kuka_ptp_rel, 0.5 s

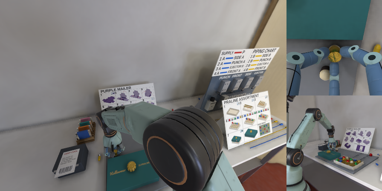R joints -42 30 84 -8 59 -30, 399 367 904, -1 0 -100, 24 97 0, 23, tips 0 -18 146, 17 10 147, -17 10 146. Torso joints 187. Base. Camera 68 210 1460, 86 0 -51, 0 -100 0

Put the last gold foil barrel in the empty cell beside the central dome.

GRIP(3.8)
SET_thumb({thumb_x 0.0, thumb_y 5.0, thumb_z -2.3})
SET_index({index_x -6.3, index_y -3.0, index_z -3.2})
SET_middle({middle_x 5.4, middle_y -3.8, middle_z -3.3})
